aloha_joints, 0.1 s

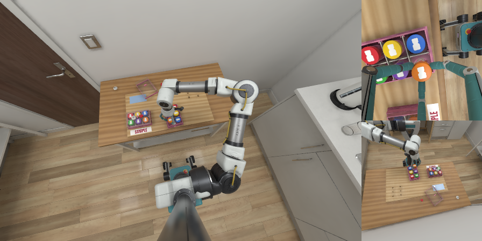R joints 126 26 -111 103 -67 78 109, 472 -9 87, 0 0 -100, -77 64 0, 36, tips 0 -25 199, 22 12 199, -21 12 200. Torso joints 248. Base. Camera 148 -17 895, 35 -7 -93, -21 -98 0
[2.198, 0.458, -1.943, 1.800, -1.166, 1.358, 1.901, 0.21, 0.000, -0.025, 0.199, 0.022, 0.012, 0.199, -0.021, 0.012, 0.200, 0.248, 0.000, 0.000, 0.000]

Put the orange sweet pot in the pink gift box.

[2.164, 0.453, -1.963, 1.812, -1.203, 1.321, 1.918, 0.12, 0.000, -0.017, 0.198, 0.012, 0.007, 0.197, -0.011, 0.005, 0.197, 0.248, 0.000, 0.000, 0.000]
